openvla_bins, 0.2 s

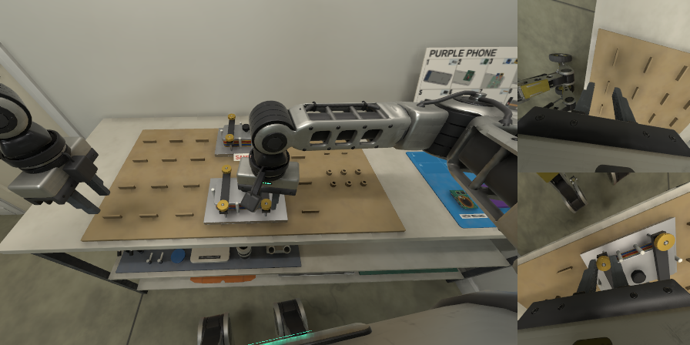R 17 69 445, 0 64 76, -99 -10 8, 23. L -332 56 399, 0 64 77, -3 -77 64, 33. Base. Head -10 50. Camera 474, 0 -64 -77

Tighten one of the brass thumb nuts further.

128 128 128 128 185 195 38 128 128 128 128 128 128 77 128 128 128 128 128
